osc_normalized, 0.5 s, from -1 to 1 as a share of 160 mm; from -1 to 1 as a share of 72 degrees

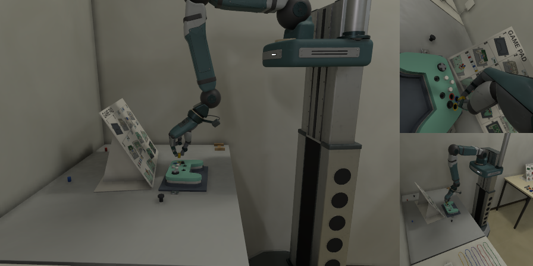R 470 10 864, 8 -22 -97, 95 31 1, 1, tips 15 36 124, 16 58 125, 7 45 63. Base. Camera 450 1022 1178, -6 -97 -23, -100 6 -1

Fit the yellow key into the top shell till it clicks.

[0.001, -0.058, -0.040, -0.004, 0.000, -0.007, 0.99, 0.000, 0.000, 0.000, 0.000, 0.000, 0.000, 0.000, 0.000, 0.000, 0.000, 0.000, 0.000]
